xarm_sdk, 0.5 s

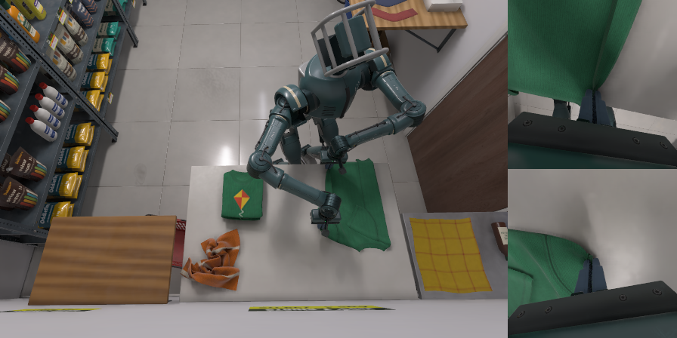R 520 -324 16, 15 -8 -98, -47 -88 0, 4. L 303 -137 14, 1 1 -100, -46 -89 -1, 3. Base. Camera 605 -670 1182, -36 17 -92, 47 88 -2
right.set_servo_cartesian([519.7, -323.9, 15.7, -180.0, -10.1, -27.8])
right.set_gripper_position(28)
left.set_servo_cartesian([303.1, -136.6, 14.1, -179.4, -0.2, -27.2])
left.set_gripper_position(23)
base.move(0.0, 0.0, 0.0)

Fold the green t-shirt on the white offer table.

right.set_servo_cartesian([520.1, -322.5, 19.7, -180.4, -9.8, -27.7])
right.set_gripper_position(41)
left.set_servo_cartesian([303.2, -136.5, 14.1, -179.7, -0.1, -27.1])
left.set_gripper_position(0)
